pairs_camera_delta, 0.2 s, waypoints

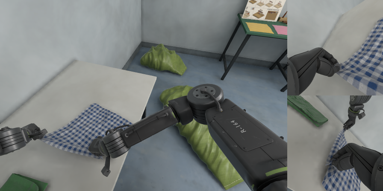R -179 247 546, -1 66 75, -95 -24 20, 0, tips 12 43 101, 18 48 106, 3 48 106, -11 40 102, -24 42 92. L -475 188 598, -3 64 77, 59 63 -50, 0, tips 14 -37 102, 17 -48 106, 4 -45 103, -11 -42 103, -23 -43 92. Base. Head 0 49. Camera 1459, 0 -66 -75

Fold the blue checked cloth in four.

R: position x=+7 y=+11 z=-9 rotation rx=-0.1 ry=+0.1 rz=+0.0 thumb thumb_x=+2 thumb_y=+5 thumb_z=-2 index index_x=-1 index_y=-11 index_z=-4 middle middle_x=+0 middle_y=-6 middle_z=-3 ring ring_x=+0 ring_y=+1 ring_z=+0 little little_x=+0 little_y=+0 little_z=+0 | L: position x=+5 y=+14 z=-12 rotation rx=-0.1 ry=+0.0 rz=+0.0 thumb thumb_x=+0 thumb_y=-8 thumb_z=-3 index index_x=+0 index_y=+9 index_z=-3 middle middle_x=+0 middle_y=+0 middle_z=+1 little little_x=+0 little_y=+0 little_z=+0 | base forward=+0 left=+0 turn_left=+0.0
